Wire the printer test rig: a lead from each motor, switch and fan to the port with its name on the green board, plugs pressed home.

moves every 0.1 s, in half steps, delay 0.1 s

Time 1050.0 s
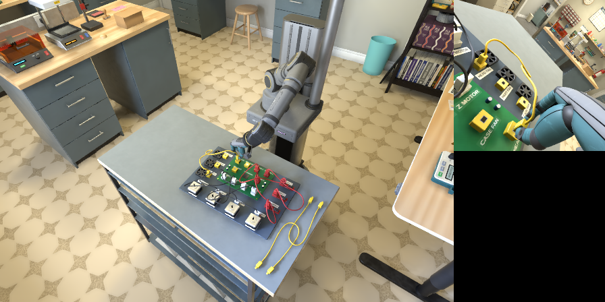C547 R502715439500600501425499566001t513529604i513549606m505537555e564642485

Rt500508498i501491497m500500499
R498500501500498500500t500510497i502488496
R498500501500494500500t501515495i503484494m500500498
R500500500500488500500
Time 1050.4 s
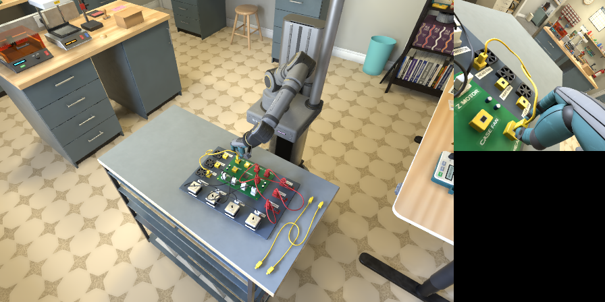C547 R502715439500600501424499565001t513529604i513549606m506537555e564642485

R500502500500484500500
R500502500500484500500m500501499
R500504500
hold
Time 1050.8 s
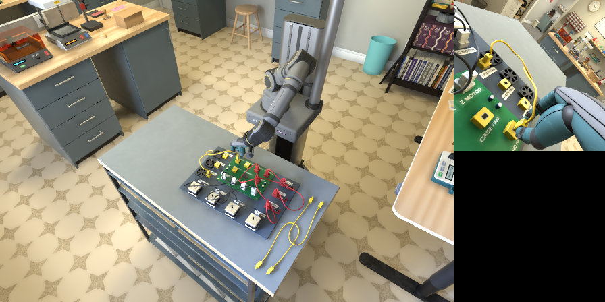C547 R502715439499600501419499558001t513530604i514549606m506538553e565640487

R498506501
hold
hold
hold
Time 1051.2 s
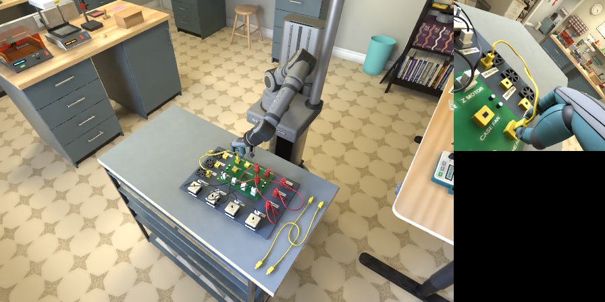C547 R502715439499600501418499557001t513530604i514548606m506538553e565640487

hold
R500504500502506499500
R500502500502512499500
R502502499500516500500
R502502499500518500500t503514495
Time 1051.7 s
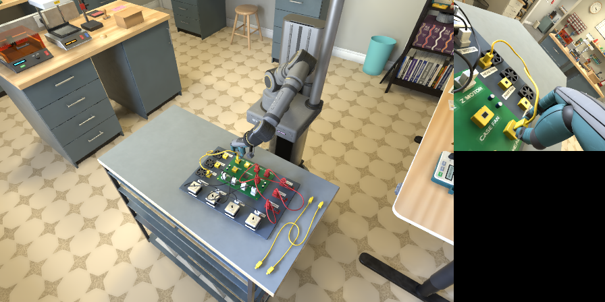C547 R502715439500600501421499561001t513530604i514549606m506538553e565641485

R500504500
hold
R499506498499502498500
Re508508494
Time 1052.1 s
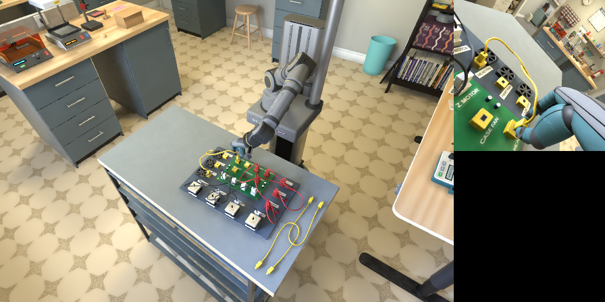C547 R502715439499600501425499566001t513530604i514548606m506538553e565642484

R500508500
Re515512493
R500506500
hold
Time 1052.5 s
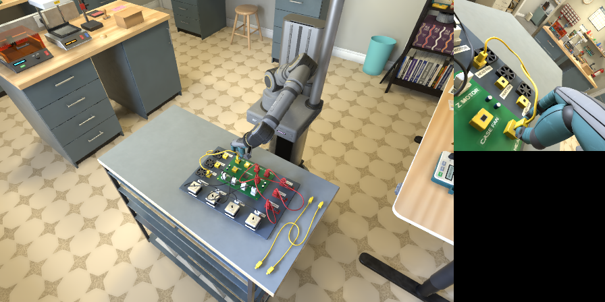C547 R502715439500600501425499566001t513530604i514549606m506538553e567644484

R499506498
hold
hold
Rt503521491i503478490
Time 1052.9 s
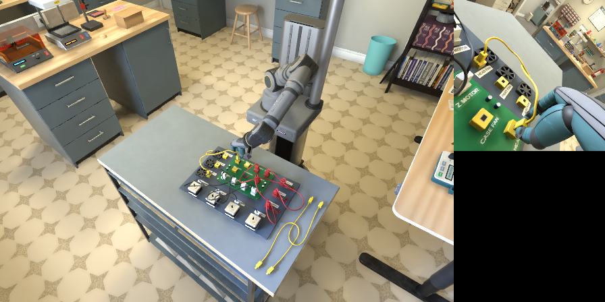C547 R502715439500600501425499566001t513530604i514549606m506538553e567644484

R499508498t504523490i504476488
R500510500
R500510500
R502512499
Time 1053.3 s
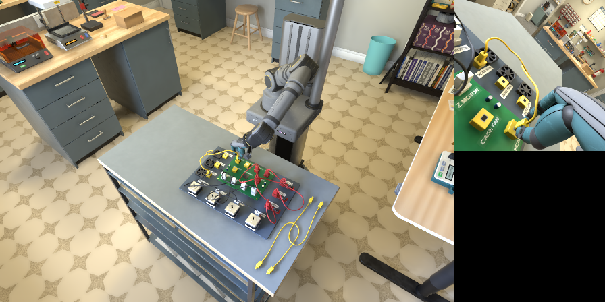C547 R502716439500600501425499566000t513530604i513548606m506538553e567644483

hold
R499514498
R499514498
hold
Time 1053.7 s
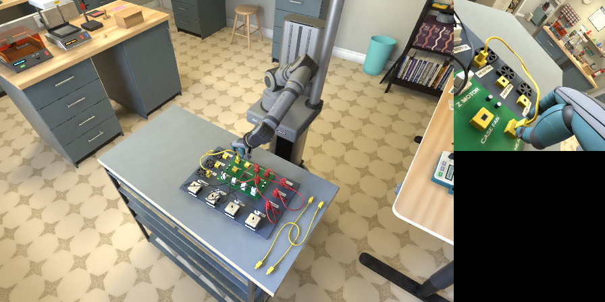C547 R502716439499600501425499566000t513530604i513548606m506538553e567644483

R502514499
hold
hold
R499512498
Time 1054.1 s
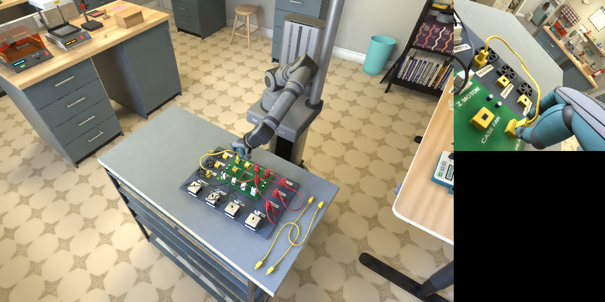C547 R502716439499600501425499566000t513531604i513548606m506538553e567644483

hold
hold
R500512497500496500500t504527487i506472485
R500512497500492500500t504528486i506471484
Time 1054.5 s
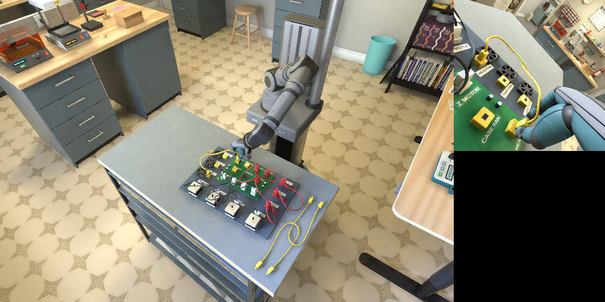C547 R502717439500600501425499566000t513531604i513548606m506538553e567644483

R500512497500488500500t505528486
R500512497500488497500
R500512497
R500514497
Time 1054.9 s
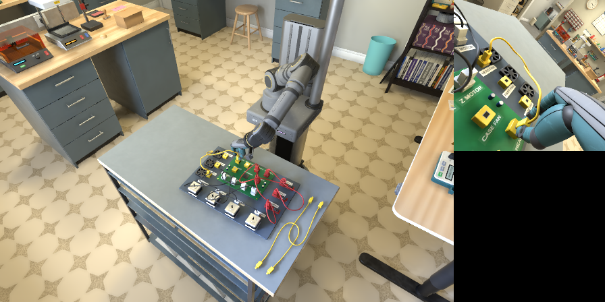C547 R502717439500600501421499561000t514531604i513548606m506538553e568643484

hold
R500514497500500500500
hold
hold
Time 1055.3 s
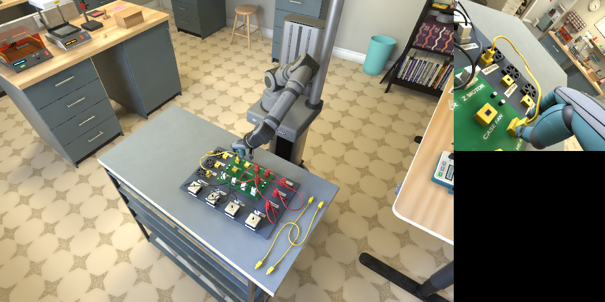C547 R502718439500600501420499560000t514531604i513548606m506538553e568644484

hold
hold
hold
R499500498
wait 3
R497500500
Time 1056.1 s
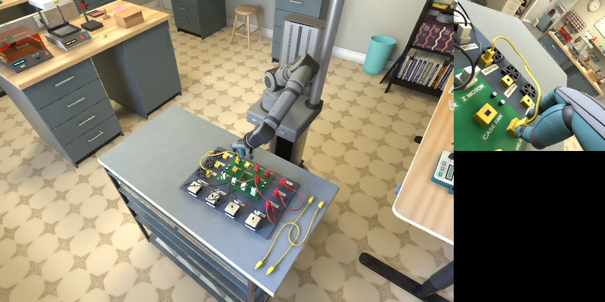C547 R502717439500600501420499560000t514531604i513548606m506538553e568644484

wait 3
Rt503528486i506470484
hold
hold
R498500501
hold
Rt502518493i504481492
Rt500503499i500497499
Rt500499500i500501500
Rt500499500i500502500
Rt500498500i500502500
Rt500498500i500502500
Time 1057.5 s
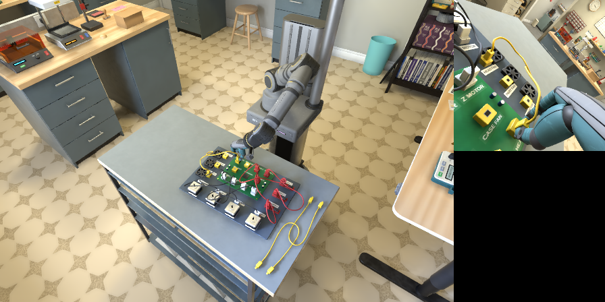C547 R502717439500600501420499560003t514528604i513551606m506538553e568643484

Rt500493500i500508499m500499502
Rt500488500i500511499m500500503
Rt499491500m500499506
hold
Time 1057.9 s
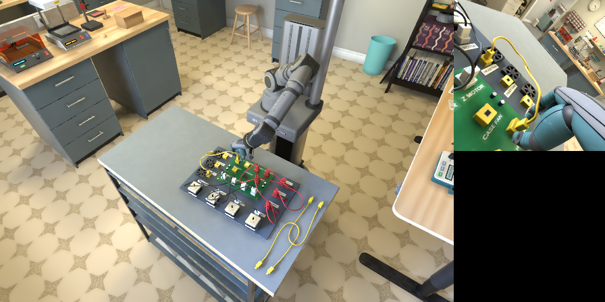C547 R502717439500600501420499560015t514520604i513558605m506538555e568643484

Rm500500505
Rm500499504
hold
R499502498i500499500
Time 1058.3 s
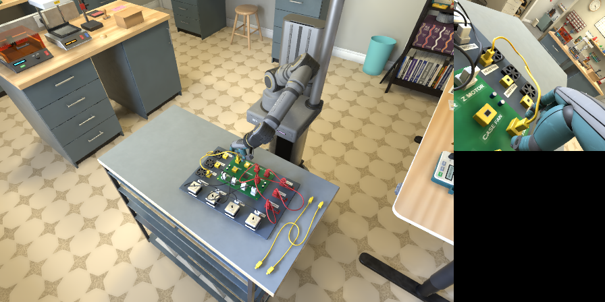C547 R502717439500600501420499560020t513517604i513562605m506537561e568643484

R500496497
R500482497
R500458500
R500430500
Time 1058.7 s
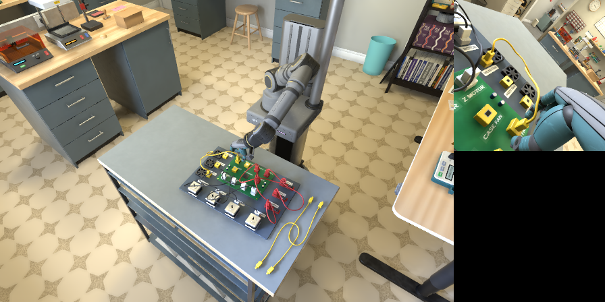C547 R502716438500600501420499560019t513517604i513561605m506536562e568643484

R501414502500496500500
R507414499499488498500e496464537
R517430502497480497500e500460544
R528452500496468495500e503458552
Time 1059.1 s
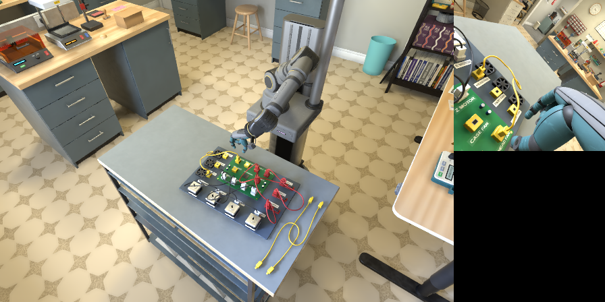C547 R503702438500600500418500557019t513517604i513561605m506536562e568639489

R534472501496460495500e505458557
R538486500498456494500e502460560
R540494501498454494500
R541498500497454493500
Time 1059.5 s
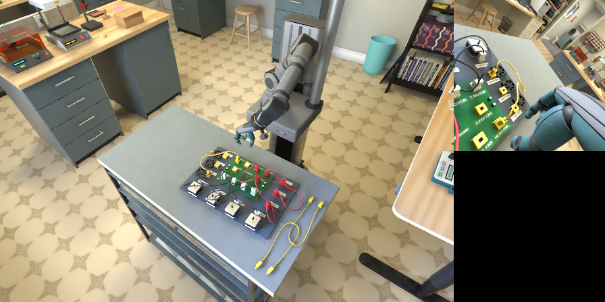C547 R511696438504600498405504532019t513517604i513561605m506536562e568629501

R540500501497454493500
R540500499497454493500
R538498500497454493500
R540498499497454493500
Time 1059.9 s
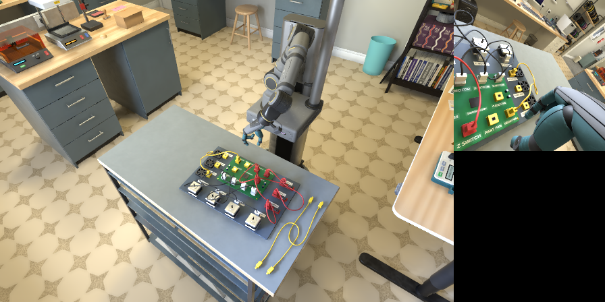C547 R518696438509600498400509504019t513517604i513561605m506536562e565624511

R540498501497454493500
R540500501497454493500
R538500500495456491500
R538498500497456490500
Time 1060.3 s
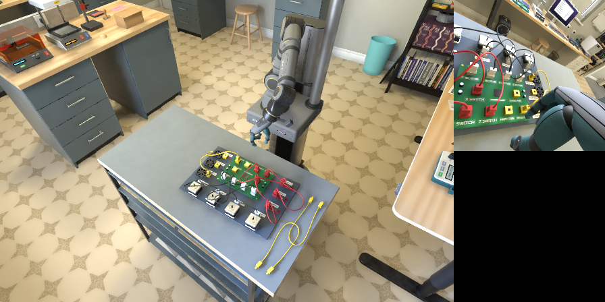C547 R525696438513599499403512479019t513517604i513561605m506536562e559621519

R536498500498460491500
R530498499499466493500
R520500499499476496500
hold
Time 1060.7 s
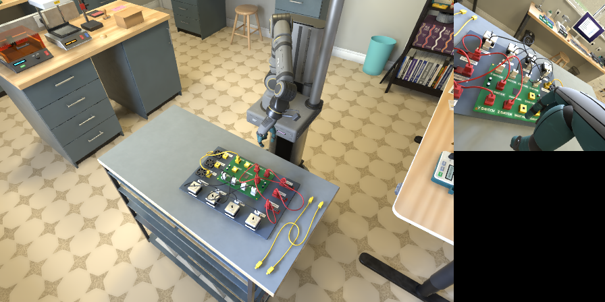C547 R532696438518598501412516456019t513517604i513561605m506536562e547620526

hold
hold
B501502500
B503509500
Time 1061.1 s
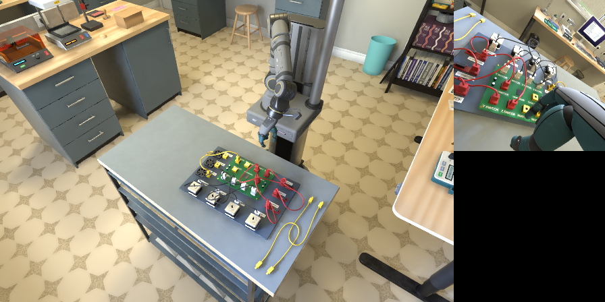C547 R532696438518598502413517454019t513517604i513561605m506536562e547620526

B506521500
B509535500
B513547499
R502500496 B516555499
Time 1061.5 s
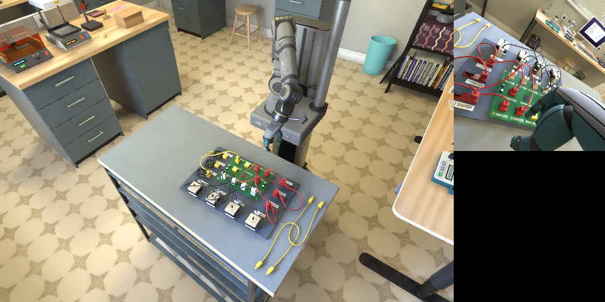C547 R538696430518598501413517454019t513517604i513561605m506536562e551620520

B518561499
B518564499
B518565499
B518562500
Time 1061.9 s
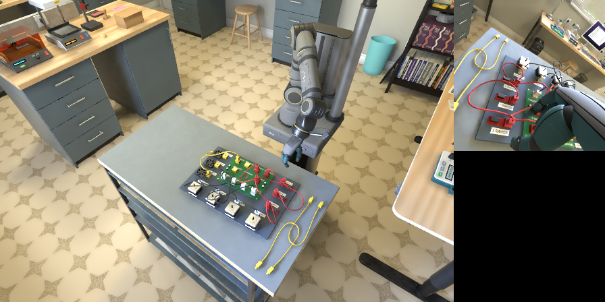C547 R553696409518598501413517454019t513517604i513561605m506536562e565620500

B516557500
B514548499
B511538499
B507525500
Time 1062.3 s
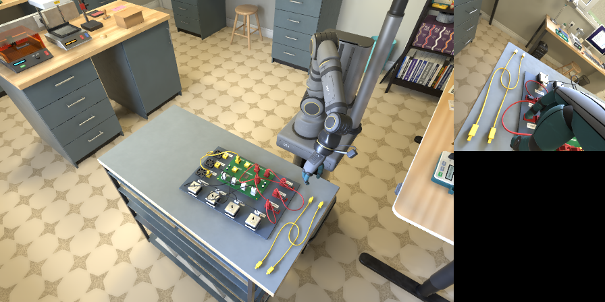C547 R567696388518598502413517454019t513517604i513561605m506536562e581620477

B503512500
hold
hold
hold
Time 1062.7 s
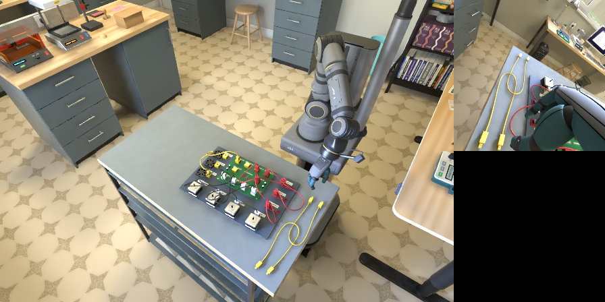C547 R568696386518598501413517454019t513517604i513561605m506536562e583620474

hold
R499502498497494500500
R496504498496486498500t500508499i500492499m500500499
R496506495491474495500t500502500i500498500m500501500
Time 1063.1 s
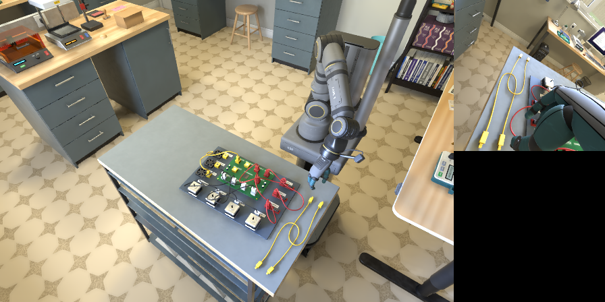C547 R569696386518598501413516453019t513517604i513561605m506536562e583620474

R497508493488466494500t500507499i500493499
R497510493484460493500t501517496i502485496m500500498
R497510493484458493500t500499500i500501500m500500501
R495510491484456490500t500495501
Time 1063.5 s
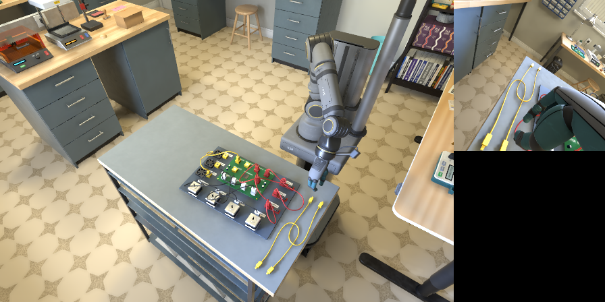C547 R569698385521598498426515435002t513529603i514550603m506537561e576621478

R497512490487456490500
R497512490487456487500i499505501
R497512490487456487500
R495510491489456486500
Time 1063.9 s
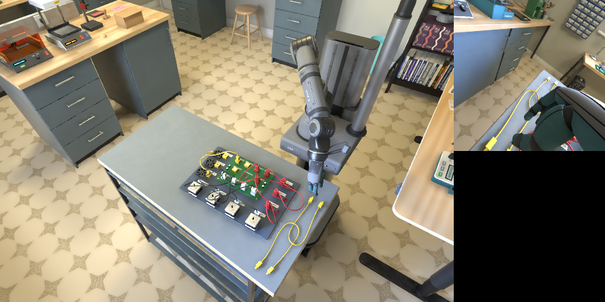C547 R568700383529596497447513416014t513520604i513558605m506537563e564624481

R496510488489456486500
R496512488490458485500
R496512488490458485500
R497512490492456484500
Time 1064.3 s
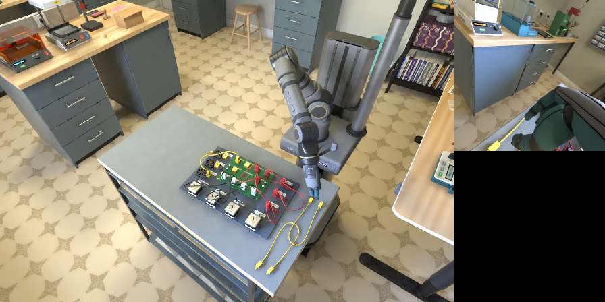C547 R568702381537593499473510404015t513520604i513559605m506537563e547634483

R497512490495456484500
R497512490495456484500
R496512488496456483500
R497512487496456483500
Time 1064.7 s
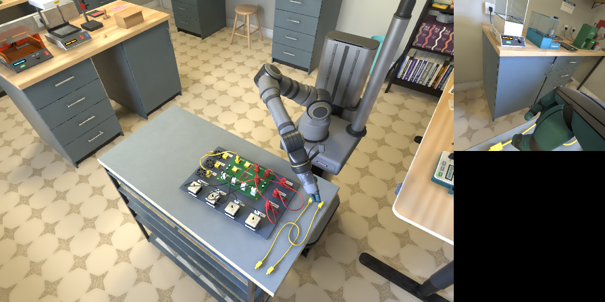C547 R568704380545589507500508400015t513520604i513559605m506537563e533650480

R497512487499456483500
R498512488500456484500
R498512488502456483500
R500512487502458483500
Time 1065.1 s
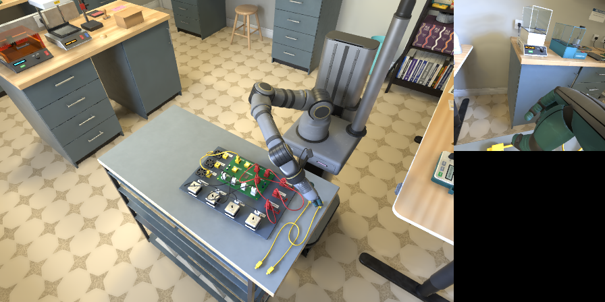C547 R568706378551583521531505405015t513520604i513559605m506537563e526667470

R500510487503458482500
R500510487505456483500
R500510487505456483500e520548420
R501512486506456485500
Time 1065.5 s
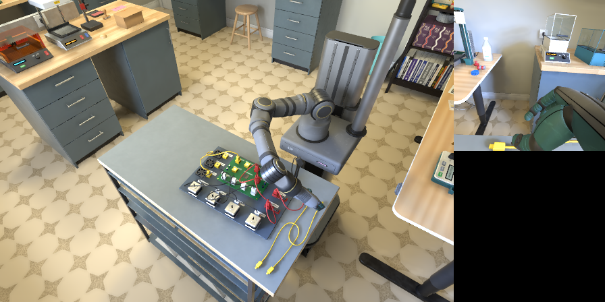C547 R568708376552578535553503415015t513520604i513559605m506537563e527674461

R500514487507458487500
R504520492508462488500
R506528498507468489500
R507532502505478493500
